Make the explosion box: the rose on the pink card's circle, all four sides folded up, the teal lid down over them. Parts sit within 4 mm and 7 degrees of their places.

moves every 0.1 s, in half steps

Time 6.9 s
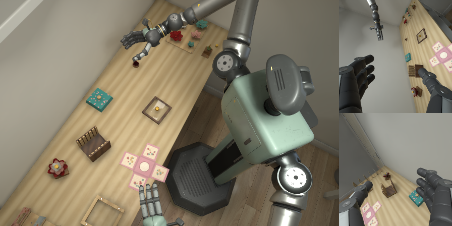C565 R490763445419532452459527587091t500442645i523551646m500551646r477551646e607689484 L514757288488532594514594469092t500558646i523449647m500449647r477449647e602738217

R511580549509516477500t500508499i500489500m500489500r500489500 L485578514465544588500t500493499i500511500m500511500r500511500
R513582548509516477500t500509499i500489500m500489500r500489500 L485578514467548588500t500492499i500511500m500511500r500511500e460464515
R512584551507518478500t500510500i500489500m500489500r500489500 L485582514467554588500t500491500i500512500m500512500r500512500
R512584551507518478500t500510500i500495500m500495500r500495500e470514511 L482584512469560587500t500490500i500512500m500512500r500512500
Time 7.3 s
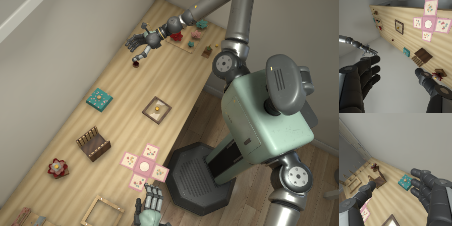C565 R492781456420549464475528593070t500450645i523538646m500538646r477538646e601689485 L510775291494549587443570457071t500550645i523462647m500462647r477462647e593731220

R512584551509518477500t500510500i500496500m500496500r500496500e468518511 L483584514471564587500t500490500i500510500m500510500r500510500
R512584551509520477500t500510500 L483582514472568582500t500490500i500505500m500505500r500505500
R514586550509520477500t500501500i500499500m500499500r500499500 L483584514473572580500t500490500i500504500m500504500r500504500
R512586551509520477500t500508499i500494499m500494499r500494499 L483584514475576578500t500489500
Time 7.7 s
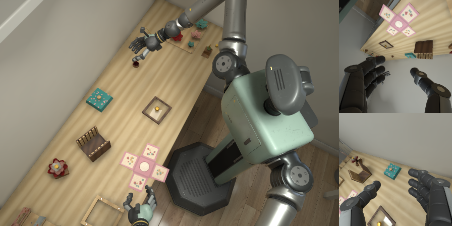C565 R494801467426564478493525597058t500459645i523535646m500535646r477535646e593693488 L506794294501564576401512491052t500540645i523470647m500470647r477470647e581726227

R511582549510520479500t500501500i500499500m500499500r500499500 L485582514478578573500t500499500
R513582548510520481500t500505500 L485582514479580568500t500491498i500505499m500505499r500505499
R511580547510520481500t500509499i500497500m500497500r500497500e459540511 L484580512480582564500t500498500i500500499m500500499r500500499
R510578545510520481500t500503500i500501500m500501500r500501500 L484578512483582559500t500495500i500499500m500499500r500499500
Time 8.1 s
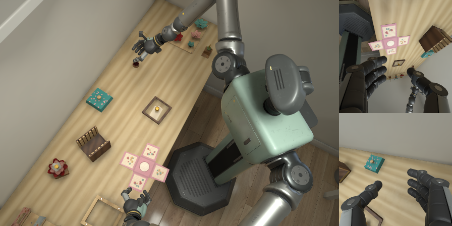C565 R496819479434575493510518598051t500464645i523533646m500533646r477533646e584700490 L502813296507577563419467549041t500533645i523474646m500474646r477474646e569723238

R510574543511520483500 L484574512485582553500t500493499i500502500m500502500r500502500
R511572541509518484500 L486570511486580546500t500499500i500499500m500499500r500499500
R509568539509518484500 L488566511487576542500t500499500e457520563
R508564537509516486500 L490564510490574537500i500498500m500498500r500498500e462538560
